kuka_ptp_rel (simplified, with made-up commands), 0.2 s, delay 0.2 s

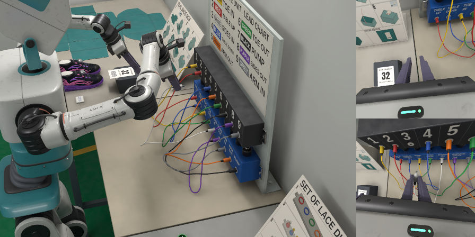R joints 102 8 -86 80 -97 76 -96, 557 81 1083, 39 25 -89, -10 -94 -31, 12. L joints 88 85 -79 126 75 -74 43, 463 361 1021, 50 -1 -86, -2 -100 0, 26. Torso joints 381. Base. Camera 144 -1413 2047, 22 78 -58, 96 -28 -2

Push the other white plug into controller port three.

R: PTP_REL {A1 -1.41, A2 -3.28, A3 0.47, A4 -9.29, A5 1.01, A6 -1.69, A7 -7.18}
R: GRIP(0.0)
L: PTP_REL {A1 0.00, A2 0.10, A3 0.02, A4 0.05, A5 0.03, A6 0.02, A7 -0.05}
